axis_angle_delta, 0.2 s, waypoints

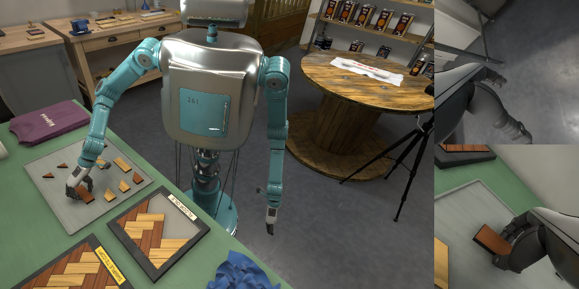R 392 -441 820, 0 0 -100, 87 -50 0, 32, tips 15 22 124, 24 69 125, 6 70 125. L 152 391 575, -34 24 -91, -94 -1 34, 96, tips 15 12 123, 21 -106 124, 4 -106 125. Base. Camera 886 191 1680, -74 -12 -66, -22 97 7

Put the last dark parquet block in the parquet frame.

right position: 0.0 0.9 2.6; gripper: 1.8; thumb: 0.0 0.7 -0.1; index: 0.0 -0.4 -0.1; middle: 0.0 -0.2 -0.1
base: 0.1 0.1 0.0
